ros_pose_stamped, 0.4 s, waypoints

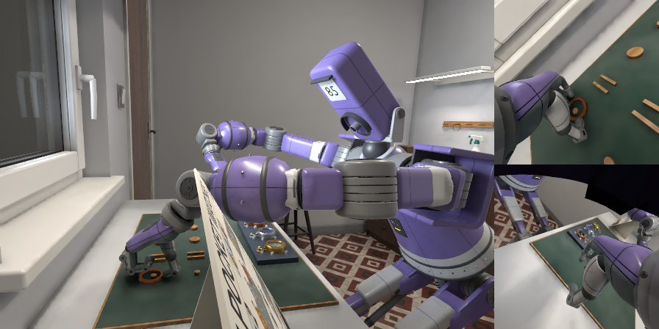R 542 -280 862, 0 0 -100, -34 94 1, 34, tips 15 13 110, 16 81 110, 7 43 74, -10 40 66. L 744 142 789, 0 0 -100, -97 26 0, 32, tips 15 -15 108, 16 -79 109, 6 -43 74, -10 -41 66. Base. Camera 675 716 1114, -21 -96 -15, -98 21 3
right_pose: {position: {x: 0.5419, y: -0.2802, z: 0.8615}, orientation: {x: 0.175, y: -0.985, z: -0.002, w: 0.001}}
right_gripper: {position: 0.0336}
right_thumb: {thumb_x: 0.0151, thumb_y: 0.0133, thumb_z: 0.1099}
right_index: {index_x: 0.0158, index_y: 0.0807, index_z: 0.1104}
right_middle: {middle_x: 0.0066, middle_y: 0.0431, middle_z: 0.0740}
right_ring: {ring_x: -0.0100, ring_y: 0.0402, ring_z: 0.0658}
left_pose: {position: {x: 0.7438, y: 0.1417, z: 0.7886}, orientation: {x: -0.609, y: 0.793, z: 0.000, w: 0.001}}
left_gripper: {position: 0.0315}
left_thumb: {thumb_x: 0.0153, thumb_y: -0.0146, thumb_z: 0.1084}
left_index: {index_x: 0.0157, index_y: -0.0789, index_z: 0.1087}
left_middle: {middle_x: 0.0063, middle_y: -0.0434, middle_z: 0.0741}
left_ring: {ring_x: -0.0099, ring_y: -0.0406, ring_z: 0.0656}
base: {forward: 0.0000, left: 0.0000, turn_left: 0.000}

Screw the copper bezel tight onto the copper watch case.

right_pose: {position: {x: 0.5421, y: -0.2795, z: 0.8618}, orientation: {x: 0.175, y: -0.985, z: -0.002, w: 0.001}}
right_gripper: {position: 0.0339}
right_thumb: {thumb_x: 0.0152, thumb_y: 0.0134, thumb_z: 0.1099}
right_index: {index_x: 0.0165, index_y: 0.0808, index_z: 0.1098}
right_middle: {middle_x: 0.0066, middle_y: 0.0431, middle_z: 0.0741}
right_ring: {ring_x: -0.0100, ring_y: 0.0402, ring_z: 0.0659}
left_pose: {position: {x: 0.7443, y: 0.1413, z: 0.7863}, orientation: {x: -0.609, y: 0.793, z: 0.001, w: -0.002}}
left_gripper: {position: 0.0249}
left_thumb: {thumb_x: 0.0162, thumb_y: -0.0195, thumb_z: 0.1078}
left_index: {index_x: 0.0166, index_y: -0.0747, index_z: 0.1078}
left_middle: {middle_x: 0.0063, middle_y: -0.0434, middle_z: 0.0720}
left_ring: {ring_x: -0.0099, ring_y: -0.0405, ring_z: 0.0634}
base: {forward: 0.0001, left: 0.0005, turn_left: 0.000}
